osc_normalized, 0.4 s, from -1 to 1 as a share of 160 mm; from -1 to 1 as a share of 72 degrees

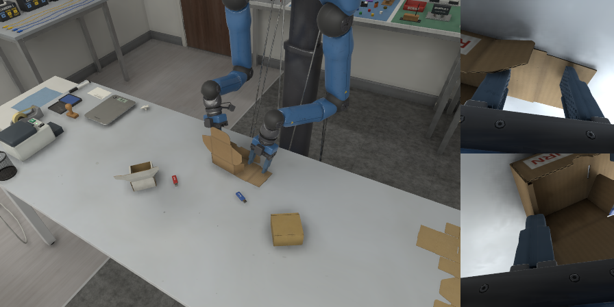R 389 -65 72, 26 35 -90, -3 94 35, 0. L 353 114 24, 25 -13 -96, -2 99 -14, 60. Base. Camera 1105 704 992, -52 -51 -68, -66 75 -6

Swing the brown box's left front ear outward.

[0.000, 0.000, 0.000, 0.000, 0.000, 0.000, 1.00, -0.051, 0.104, -0.003, 0.000, 0.000, 0.000, -0.27, 0.000, 0.000, 0.000]
